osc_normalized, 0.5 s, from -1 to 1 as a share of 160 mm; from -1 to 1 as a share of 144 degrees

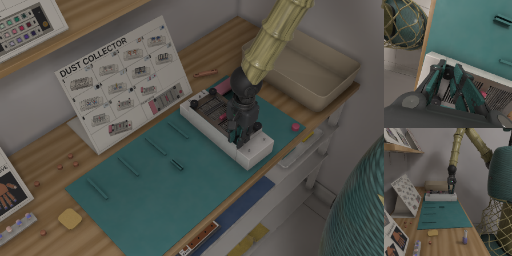R 558 -102 105, 0 1 -100, 100 -2 0, 21. Base. Camera 82 604 1124, 45 -47 -76, -73 -69 0

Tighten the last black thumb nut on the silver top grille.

[0.003, -0.003, -0.002, 0.002, -0.001, -0.279, 0.73, 0.000, 0.000, 0.000]
